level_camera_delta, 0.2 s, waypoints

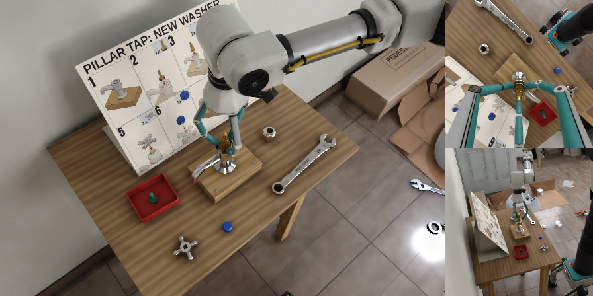R 5 662 432, 0 100 0, -61 0 -79, 28, tips 0 -21 200, 18 10 199, -18 10 200. Base. Camera 1633, 0 85 53, 100 0 0

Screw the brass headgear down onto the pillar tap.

R500499501500428500501t500500500i500500500m500500500 B500500500
